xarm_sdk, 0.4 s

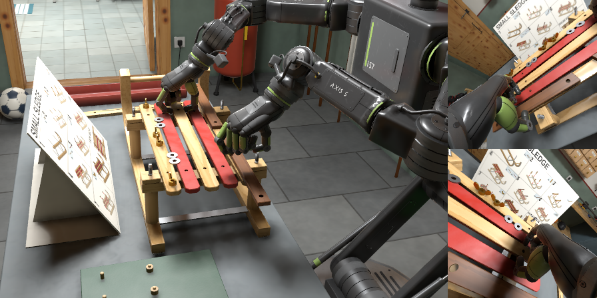R 579 -138 140, 0 -1 -100, 100 1 0, 15, tips 17 26 107, 17 66 108, 7 45 62, -10 43 56, -22 41 51. L 498 161 177, 0 0 -100, -100 0 0, 24, tips 17 -20 106, 17 -74 108, 6 -44 74, -10 -40 66, -21 -40 59. Base. Camera 796 1018 703, -25 -83 -49, -96 27 4
right.set_servo_cartesian([579.3, -138.3, 140.4, -179.9, 0.6, 90.3])
right.set_gripper_position(133)
right.move_thumb(17.2, 25.7, 106.5)
right.move_index(17.3, 66.4, 108.0)
right.move_middle(6.7, 45.1, 62.2)
right.move_ring(-10.1, 43.3, 55.8)
right.move_little(-21.7, 41.4, 50.9)
left.set_servo_cartesian([498.2, 161.3, 176.8, -179.9, -0.2, -90.3])
left.set_gripper_position(211)
left.move_thumb(16.8, -19.9, 106.5)
left.move_index(16.6, -73.8, 107.8)
left.move_middle(6.2, -43.6, 74.3)
left.move_ring(-9.6, -40.0, 65.8)
left.move_little(-21.0, -39.6, 59.0)
base.move(0.0, 0.0, 0.0)

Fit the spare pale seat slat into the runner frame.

right.set_servo_cartesian([580.0, -138.1, 139.5, -179.9, 0.6, 90.3])
right.set_gripper_position(159)
right.move_thumb(17.3, 23.7, 106.6)
right.move_index(17.3, 68.4, 108.0)
right.move_middle(6.8, 45.1, 62.1)
right.move_ring(-10.2, 43.6, 55.5)
right.move_little(-21.3, 41.4, 50.9)
left.set_servo_cartesian([498.7, 161.2, 176.5, -179.9, -0.2, -90.3])
left.move_thumb(16.8, -19.6, 106.4)
left.move_index(16.6, -73.9, 107.8)
left.move_middle(6.2, -43.1, 74.2)
left.move_ring(-9.7, -39.9, 65.7)
left.move_little(-20.7, -39.6, 59.1)
